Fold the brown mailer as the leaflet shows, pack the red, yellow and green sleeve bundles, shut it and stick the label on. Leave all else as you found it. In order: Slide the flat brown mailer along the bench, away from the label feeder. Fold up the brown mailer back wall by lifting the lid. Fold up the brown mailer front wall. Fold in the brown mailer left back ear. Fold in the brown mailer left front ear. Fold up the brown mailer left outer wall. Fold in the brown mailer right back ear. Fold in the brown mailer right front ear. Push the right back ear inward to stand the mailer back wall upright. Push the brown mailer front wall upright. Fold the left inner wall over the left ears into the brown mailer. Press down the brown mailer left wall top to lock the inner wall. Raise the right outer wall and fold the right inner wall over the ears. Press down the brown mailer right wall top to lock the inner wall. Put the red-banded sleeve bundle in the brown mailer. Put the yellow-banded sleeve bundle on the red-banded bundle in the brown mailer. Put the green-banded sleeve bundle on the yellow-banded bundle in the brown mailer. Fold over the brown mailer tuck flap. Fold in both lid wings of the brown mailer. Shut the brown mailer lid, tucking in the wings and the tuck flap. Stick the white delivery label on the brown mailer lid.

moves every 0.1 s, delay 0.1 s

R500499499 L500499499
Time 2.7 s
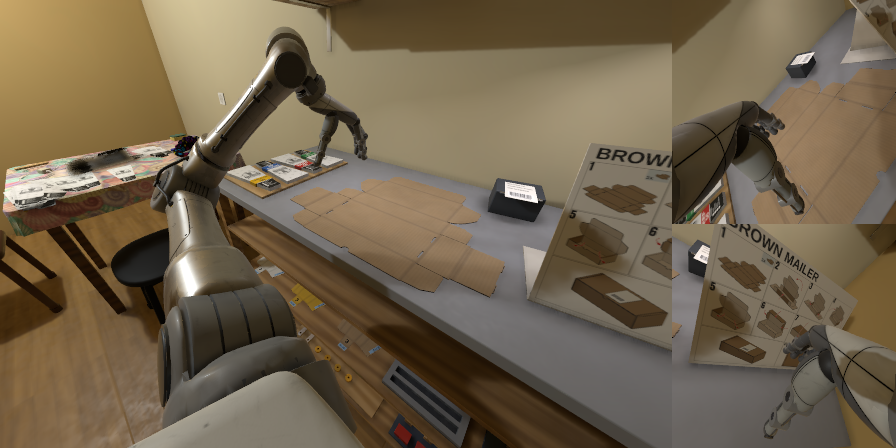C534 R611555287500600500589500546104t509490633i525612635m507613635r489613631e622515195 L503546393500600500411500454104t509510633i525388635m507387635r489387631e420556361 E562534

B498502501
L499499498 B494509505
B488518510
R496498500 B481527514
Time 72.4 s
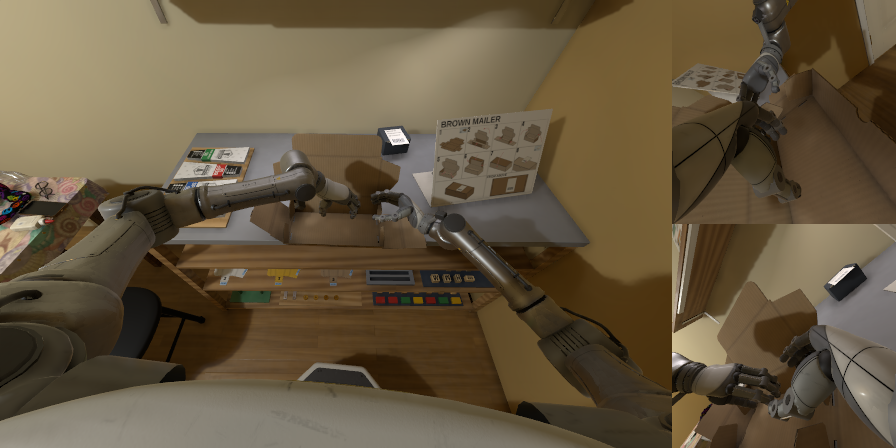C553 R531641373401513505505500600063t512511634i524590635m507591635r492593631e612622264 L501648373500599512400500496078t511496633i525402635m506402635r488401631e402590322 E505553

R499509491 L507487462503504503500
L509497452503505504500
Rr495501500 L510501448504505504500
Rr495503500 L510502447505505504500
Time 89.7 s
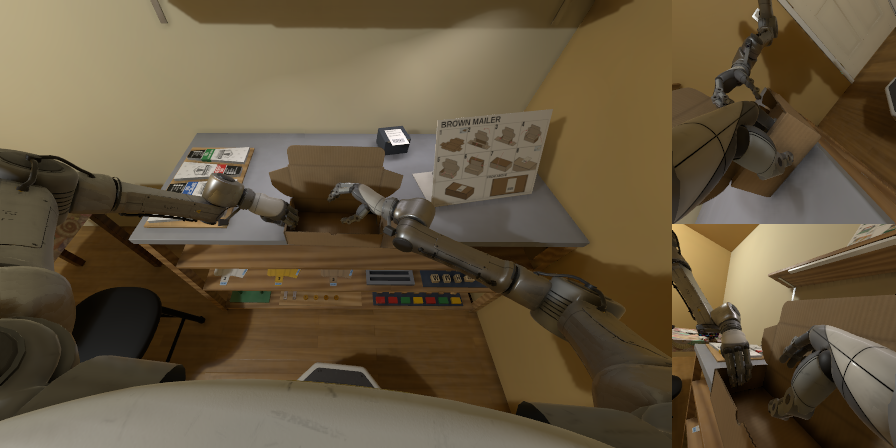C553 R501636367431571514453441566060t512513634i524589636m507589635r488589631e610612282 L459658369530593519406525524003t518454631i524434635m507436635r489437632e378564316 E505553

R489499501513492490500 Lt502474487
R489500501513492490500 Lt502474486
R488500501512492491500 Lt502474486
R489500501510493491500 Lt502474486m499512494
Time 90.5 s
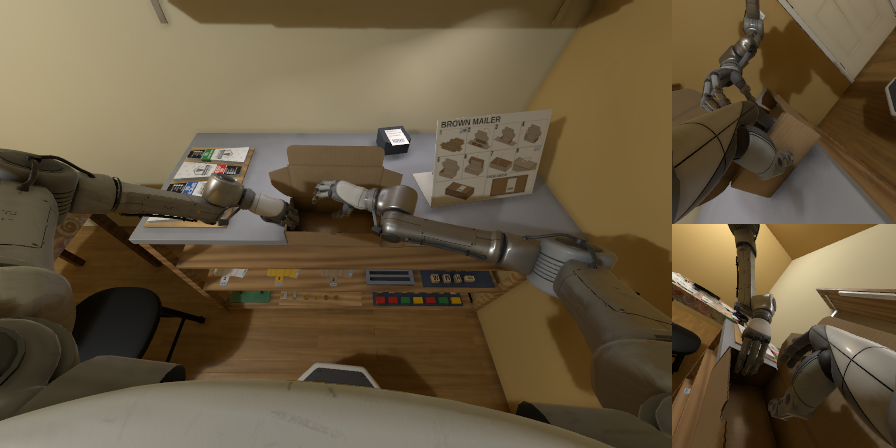C553 R492637370448581527425442531060t512513634i524589636m507589635r488589631e607598299 L459658369530593519406525524003t518454631i523434635m506436635r489437632e378564316 E505553

R478502509500490484500 Lt502473486
R476503510497491484500 Lt502473486
R476503511495491484500 Lt502473486i499518493m500513494
R477503509495492485500 Lt502473486
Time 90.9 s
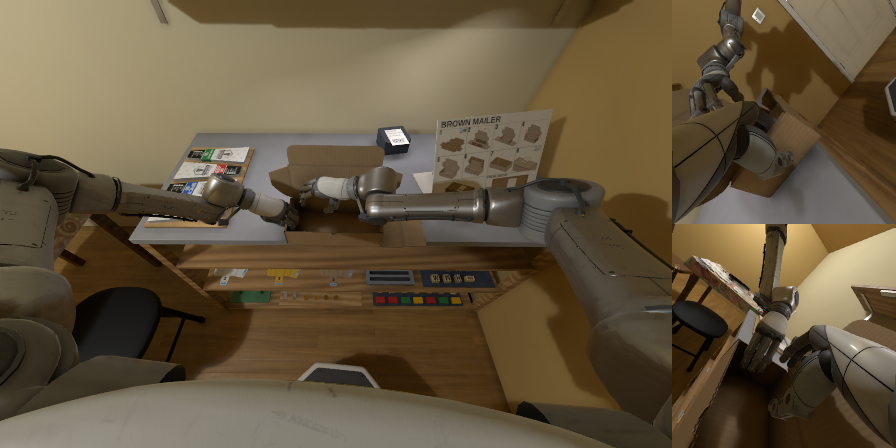C553 R482639374463591521410459518060t512513634i524589636m507589635r488589631e595575318 L459658369530593519406525524003t518454631i523434635m506436635r489437632e378564316 E505553

R480503510497496489500 Lt502473486
R481505506 Lt501474486
R488504500500500498500 Lt501474486i498517493
R497502497 Lt501474486r500504499
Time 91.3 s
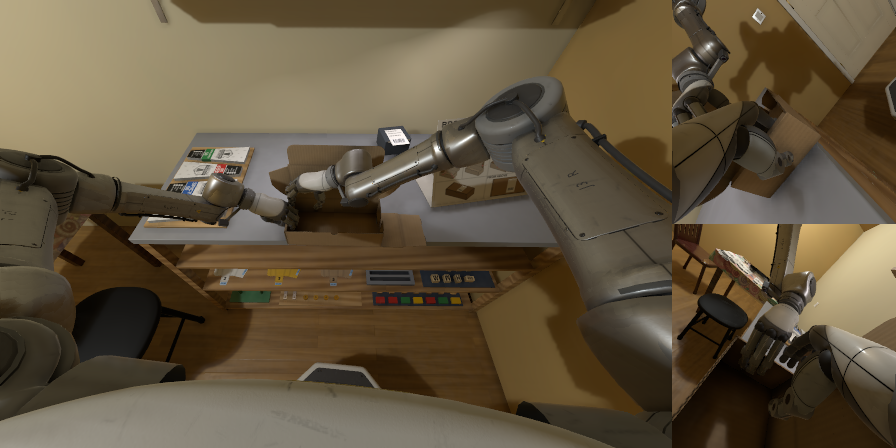C553 R474642378476596514404474513060t512513634i524589636m507589635r488589631e568547330 L460658369530593519406525524003t518454631i524434635m506436635r489437632e379564316 E505553

Lt501474486m500512494
Lt501474486
Lt501474486
Lt501474486r500505498
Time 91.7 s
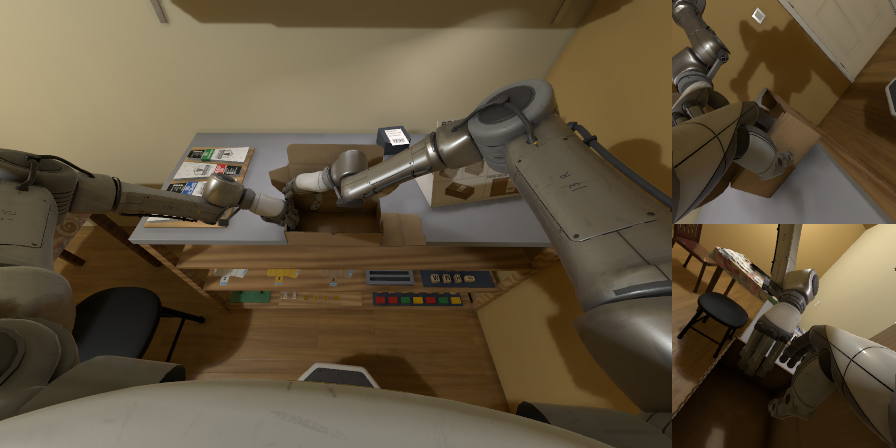C553 R472643378477596514404475513060t512513634i524589636m507589635r488589631e567548330 L459658369530593520406525524003t518454631i524434635m507436635r489437632e378564315 E505553

Lt501474486
R501499495 Lt501474486
Lt501474486
R501499496 Lt501474486r500504499
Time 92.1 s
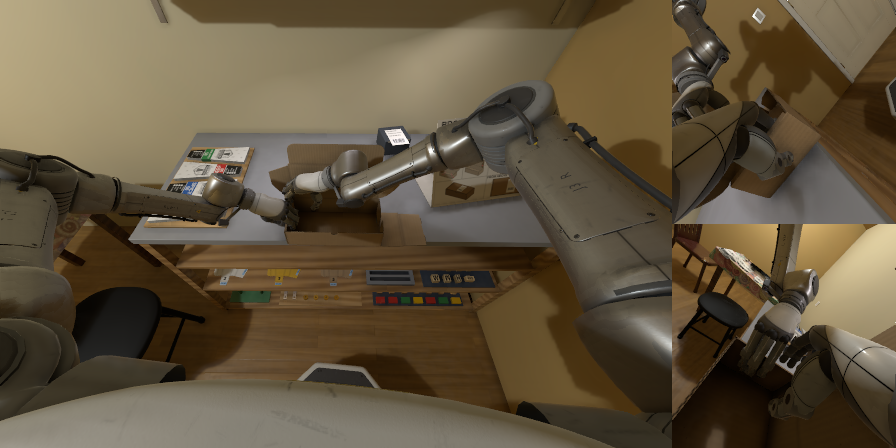C553 R472643378477596514404475513060t512513634i524589636m507589635r488589631e568549330 L460658369530593520406525524003t518454631i524433635m507436635r489437632e378564315 E505553

Lt501474486
Lt501474486
Lt501474486r500505498
R500505498500499500500 Lt501474486m499513494
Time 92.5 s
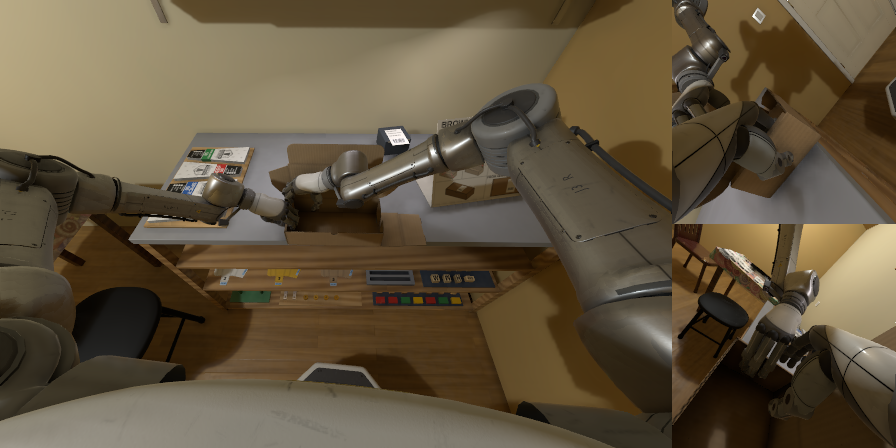C553 R472643377477596514404475513060t512513634i524589636m507589635r488589631e568549330 L459658369530593520406525524003t518454631i524433635m507436635r489437632e378564315 E505553

R499511500500498500500 Lt501474486
R499512500 Lt501474486
R500510498 Lt501474486
R502509497i501499500 Lt501474486
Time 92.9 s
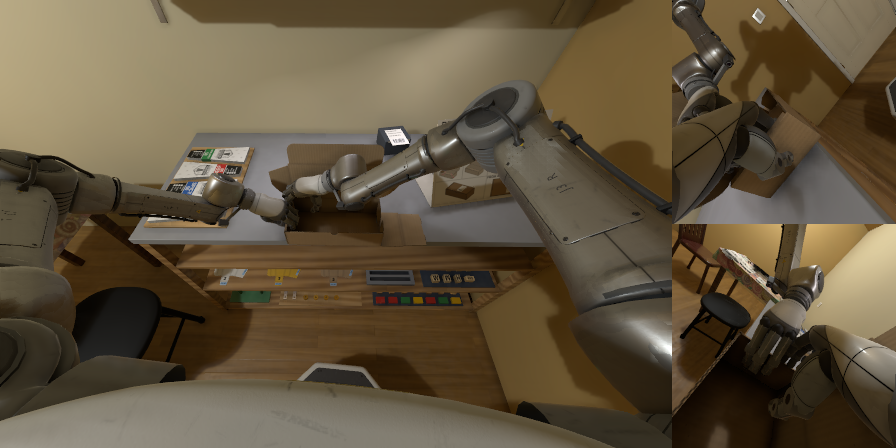C553 R472646378476596513404474511060t512513634i524590635m507589635r488589631e563549330 L460658369530593520406525524003t518454631i524434635m507436635r489437632e378564316 E505553

R503511497 Lt501474486i499517494
R503513498 Lt501474486r500504499
R503515498i501495501m500501501 Lt501474486
R503517497i500493501 Lt501475487
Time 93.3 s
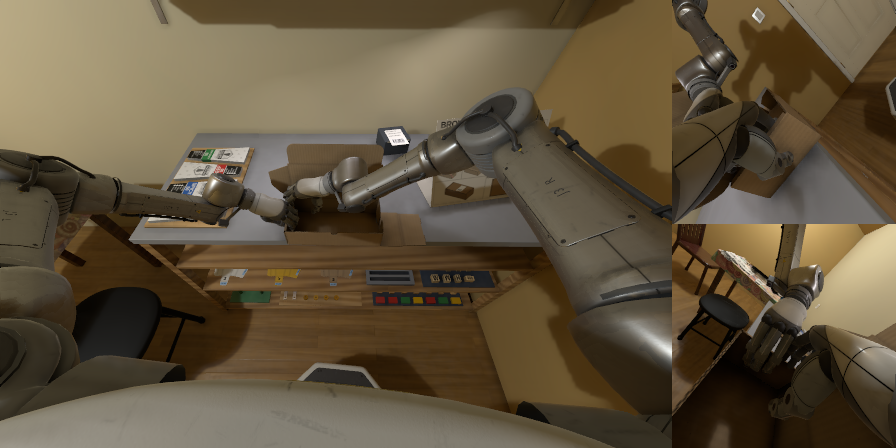C553 R472648379474596514405472511062t512513634i525594635m507588634r488589631e563551331 L459658370530593520406525524003t518454631i525433635m507436635r489437632e378564316 E505553

R503518497i500490501 Lt501478490i498514495m499511495
R503518497i500487501 Lt500491496i499506498m499505498r500502499
Ri500484501m500502502 Lt500501500i500499500m500500499r500499500
Ri500482501m500503502 Lm500499500
